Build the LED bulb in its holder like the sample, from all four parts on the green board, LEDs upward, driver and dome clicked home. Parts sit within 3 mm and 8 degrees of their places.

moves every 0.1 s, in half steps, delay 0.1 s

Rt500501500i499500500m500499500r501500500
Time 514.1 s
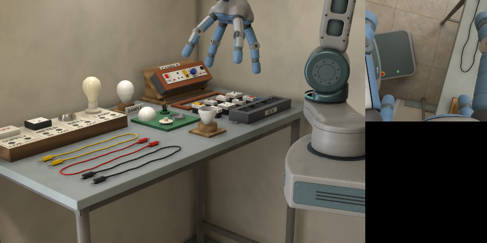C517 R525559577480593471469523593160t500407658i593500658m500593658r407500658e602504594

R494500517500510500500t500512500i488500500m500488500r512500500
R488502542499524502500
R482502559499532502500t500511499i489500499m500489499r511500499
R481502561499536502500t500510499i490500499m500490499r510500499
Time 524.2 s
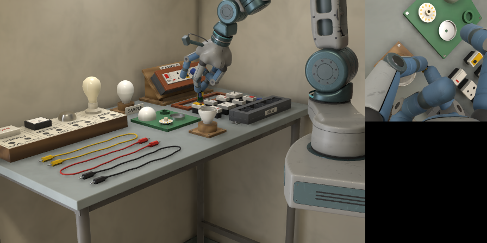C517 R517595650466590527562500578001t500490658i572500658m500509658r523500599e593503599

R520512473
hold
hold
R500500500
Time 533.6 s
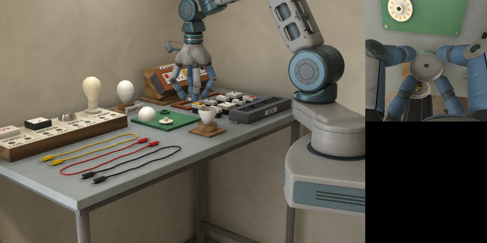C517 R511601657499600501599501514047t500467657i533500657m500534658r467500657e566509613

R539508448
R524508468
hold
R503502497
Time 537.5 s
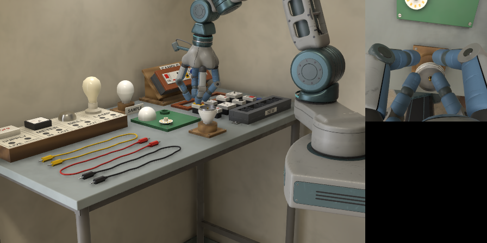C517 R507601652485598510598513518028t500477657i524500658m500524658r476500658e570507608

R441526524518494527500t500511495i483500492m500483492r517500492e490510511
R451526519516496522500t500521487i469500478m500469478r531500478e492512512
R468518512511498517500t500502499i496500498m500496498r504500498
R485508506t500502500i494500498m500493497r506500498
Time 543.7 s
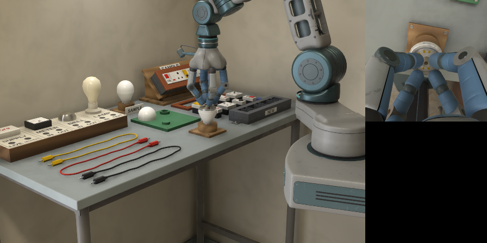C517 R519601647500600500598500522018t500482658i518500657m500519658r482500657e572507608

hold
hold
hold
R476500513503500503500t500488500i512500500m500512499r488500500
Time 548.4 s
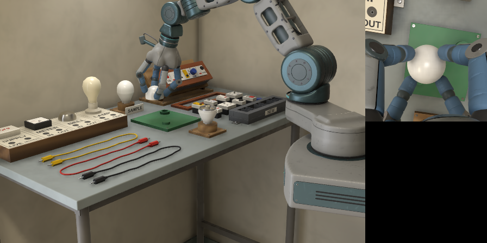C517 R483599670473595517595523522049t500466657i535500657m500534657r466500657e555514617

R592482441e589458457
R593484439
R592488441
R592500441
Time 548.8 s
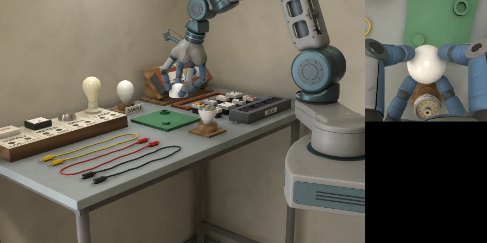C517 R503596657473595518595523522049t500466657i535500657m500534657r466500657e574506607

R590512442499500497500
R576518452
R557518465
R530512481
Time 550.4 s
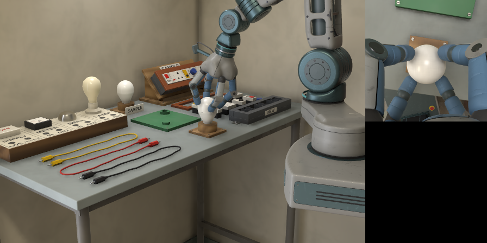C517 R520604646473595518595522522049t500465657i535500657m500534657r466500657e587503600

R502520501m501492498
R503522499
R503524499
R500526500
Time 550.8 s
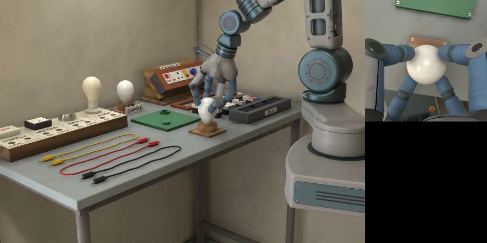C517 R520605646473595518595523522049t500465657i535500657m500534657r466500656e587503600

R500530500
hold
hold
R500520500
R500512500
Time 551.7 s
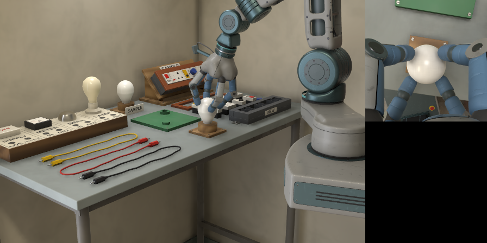C517 R520605646474595517595522522049t500466657i535500657m500534658r466500657e587504600

hold
Rt500503499i496500499m500495498r504500499
Rt500499500i500500499m500500499r499500500
Rt500498500i502500500m500502500r498500500
Rt500496500i504500500m500504500r496500500
Rt500496500i504500500m500504500r496500500
Ri503500500r497500500
Rt500498500i501500500m500503500
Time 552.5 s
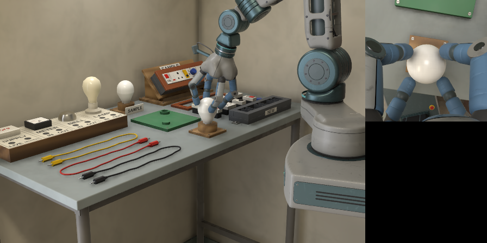C517 R520605646474595517595522522059t500461657i540500657m500539657r462500657e587504600

Rr499500500
R500488500r499500500
R501468498501500503500
R505444498504500506500e544498481
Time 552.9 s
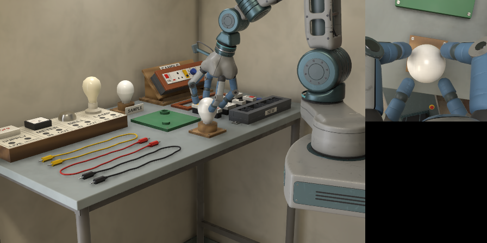C517 R520602646473595518595523522062t500460657i540500657m500540657r461500657e589503599

R511426493506500508500
R522418486506500508500r499500500
R531422479506500508500
R534434476504500508500
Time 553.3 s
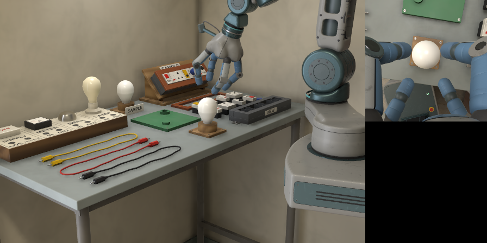C517 R524585643468592522593527523062t500460657i540500657m500540657r460500657e603504591

R532448481502500505500
R519468488501500503500
R506488494
hold
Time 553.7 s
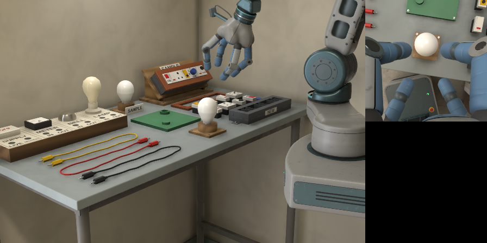C517 R529577640465591523593530523062t500460657i540500657m500540657r460500657e611506587

R499500502
hold
hold
hold
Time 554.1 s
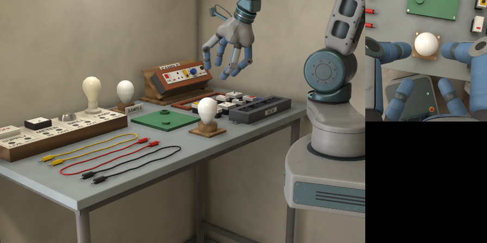C517 R529577641465591523593530523062t500460657i540500657m500540657r460500657e611506587

hold
hold
hold
hold
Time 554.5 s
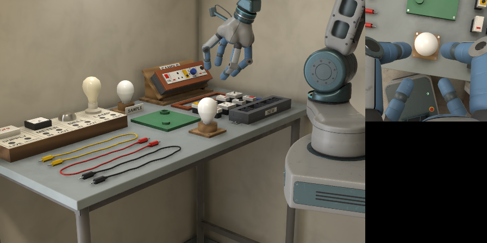C517 R529577641465591523593530523062t500460657i540500657m500540657r460500657e611506587

hold
hold
hold
hold
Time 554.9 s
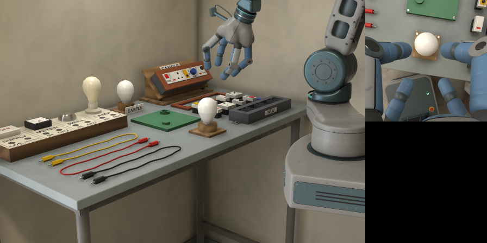C517 R529577641465591523593530523062t500460657i540500657m500540657r460500657e611505587

done
